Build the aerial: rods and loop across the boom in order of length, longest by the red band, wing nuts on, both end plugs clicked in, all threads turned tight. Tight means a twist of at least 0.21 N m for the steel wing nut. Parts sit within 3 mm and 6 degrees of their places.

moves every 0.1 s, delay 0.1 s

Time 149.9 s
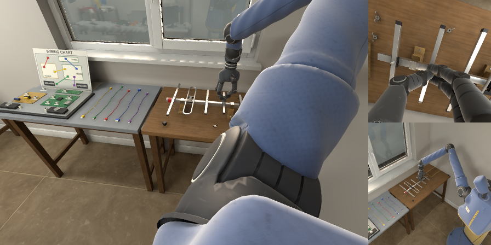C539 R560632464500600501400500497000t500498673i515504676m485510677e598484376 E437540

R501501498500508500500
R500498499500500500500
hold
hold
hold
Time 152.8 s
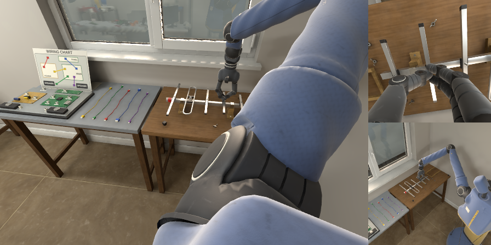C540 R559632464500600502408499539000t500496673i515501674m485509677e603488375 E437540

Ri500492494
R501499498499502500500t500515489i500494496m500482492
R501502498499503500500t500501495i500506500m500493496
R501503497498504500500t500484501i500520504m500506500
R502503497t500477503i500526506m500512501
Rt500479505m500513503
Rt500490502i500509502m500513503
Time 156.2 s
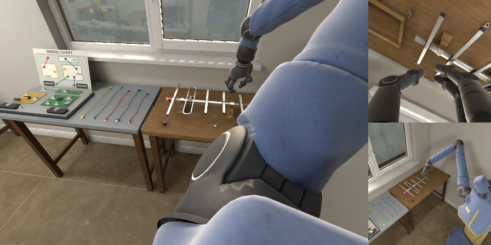C539 R573616464512590543406523477021t500477676i515521678m485521678e606467353 E437540

B526508487
B535510482
B543512478
B550514475
B556516472
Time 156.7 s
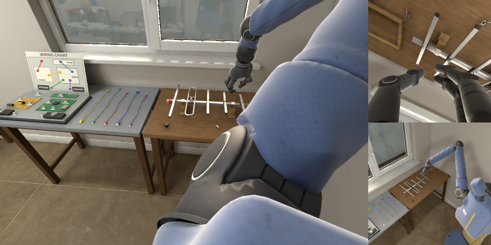C539 R573615464512590543406523477021t500477676i515521678m485521678e605467353 E437540

B561517469
B564517468
B566518467
R499499500 B567519466
B566518466
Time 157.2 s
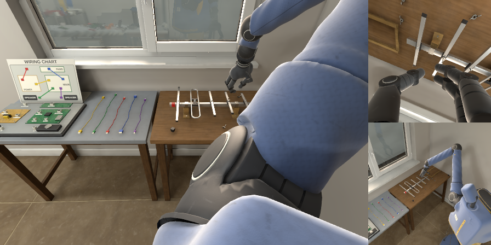C539 R573616464512590543406523477021t500477676i515521678m485521678e606467353 E437540

B564517468
B561517470
B555516473
B548514476
B541512479
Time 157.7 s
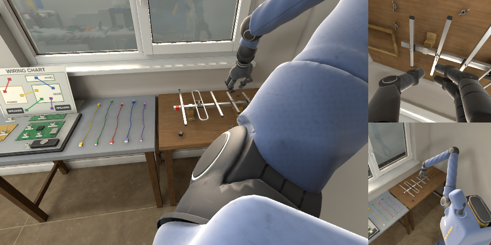C539 R574616464512590543406524477021t500477676i515521678m485521678e607467353 E437540

B534509483
B525507488
B515505492
hold
hold
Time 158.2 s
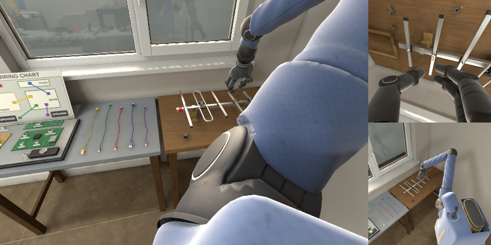C540 R574616464512590543406524477021t500477676i515521678m485521678e607467353 E437540

hold
hold
hold
hold
hold
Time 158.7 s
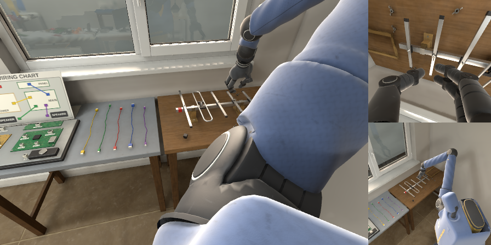C539 R573616464512590543406523477021t500477676i515521678m485521678e606467353 E437540

hold
R502497499
R505496499
R511493499500500499500
R518490499
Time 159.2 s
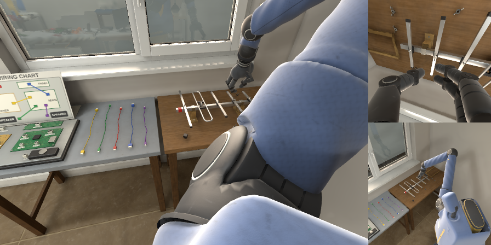C539 R575615464512590543406524477021t500477676i515521678m485521678e606467352 E437540

R528487500500500498500
R537486500500501497500
R543489500499501497500
R548494501498500497500
R549503502497500497500
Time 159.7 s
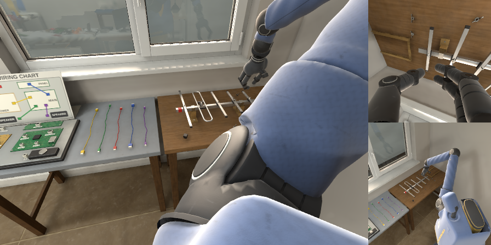C539 R591610464516589542406527477021t500477676i515521678m485521678e608464346 E437540

R546514501495501497500
R540525501493501498500
R535533501492501498500
R530540501491501499500
R525543501490501499500
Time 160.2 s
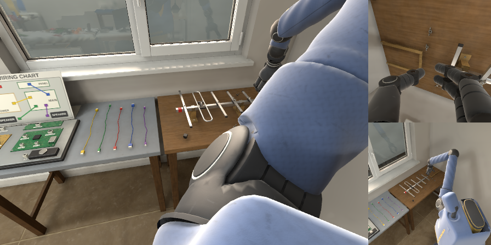C539 R616622465519593530407527474021t500477676i515521678m485521678e610470351 E437540

R520541502491501499500
R516538501492501499500
R512531500494501499500
R509525500496501499500
R506517501497501500500
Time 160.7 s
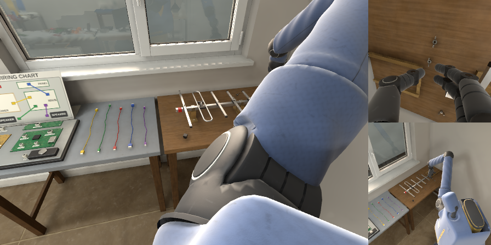C540 R626643466520597516407524472021t500477676i515521678m485521678e608483367 E437540

R503511500
R502505500
hold
hold
R499499499
hold
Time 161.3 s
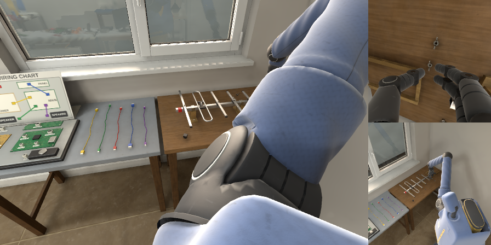C540 R627648466520597513407523472021t500477676i515521678m485521678e608488371 E437540

hold
hold
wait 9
R500506499497501498500
R502513499494503496500
R502516500495502497500
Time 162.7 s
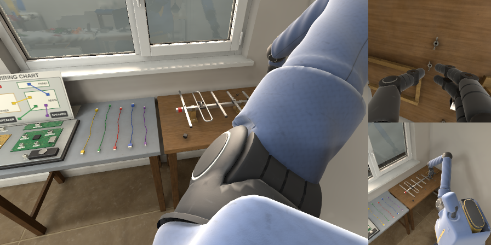C539 R628649466521597512407523472021t500477676i515521678m485521678e607489373 E437540

R503513500
R503508500
R502505499t500504500i500496500m500495500
R501503499i500495500
R500502499t500504500i500495500
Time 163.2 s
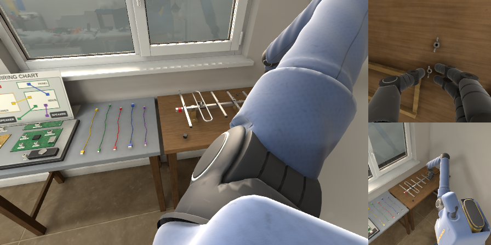C540 R629656466523597507407524473021t500477676i515521678m485521678e604494378 E437540

Ri500499500m500498500
Rt500505498i500497499m500496498
Rt500508497i500494498m500493498
Rt500510496i500493497m500492497
Ri500494498m500494498
